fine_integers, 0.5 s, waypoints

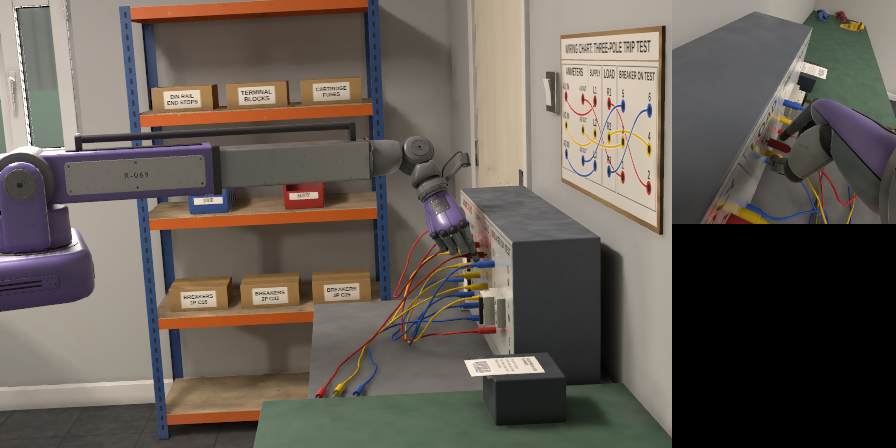R 869 -217 995, 47 -1 -88, -34 -92 -17, 10, tips 15 27 122, 15 68 123, 6 36 87, -8 31 78, -18 32 70. Base. Camera 26 -1797 1391, 33 93 -18, 94 -34 -5
86878,-21744,99473,-29077,5805,-7259,1000,1503,2706,12227,1536,6794,12294,585,3617,8671,-850,3142,7818,-1801,3215,7007,0,0,0

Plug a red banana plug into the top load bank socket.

86303,-21680,99370,-29076,5807,-7263,191,1503,3306,12227,1536,6194,12194,581,3627,8690,-849,3122,7724,-1760,3201,7028,-4,2,1
